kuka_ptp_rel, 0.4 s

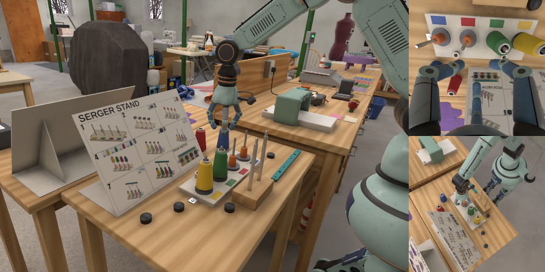R joints -14 25 97 -2 50 -51, 484 122 176, 0 1 -100, 40 92 0, 51, tips 0 -33 146, 29 17 146, -29 17 146. Torso joints 279. Camera 38 811 505, 55 -73 -41, -78 -62 5

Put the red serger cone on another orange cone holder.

PTP_REL {A1 6.81, A2 8.37, A3 -15.25, A4 1.14, A5 6.55, A6 -12.57}
GRIP(51.8)
